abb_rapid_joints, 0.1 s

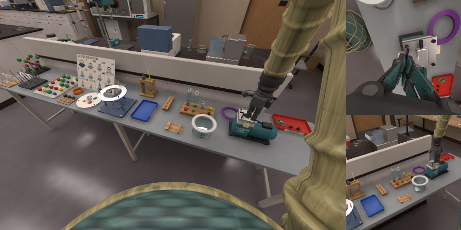R joints 148 -3 -26 121 23 -32 97, 595 -424 205, 0 -8 -100, 68 -73 5, 4. Torso joints 622. Base. Head 0 46. Camera 131 -1 692, 70 0 -72, 0 -100 0
MoveAbsJ [148.1,-3.5,-25.7,120.8,23.0,-31.6,97.0], vmax, fine, tool0;
g_MoveTo 4.0;
Set_torso [621.8];
Set_base [0.0,0.0,0.0];
Set_head [0.1,45.9];

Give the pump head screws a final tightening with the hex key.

MoveAbsJ [147.6,-4.5,-26.5,121.1,26.4,-33.1,101.9], vmax, fine, tool0;
g_MoveTo 0.0;
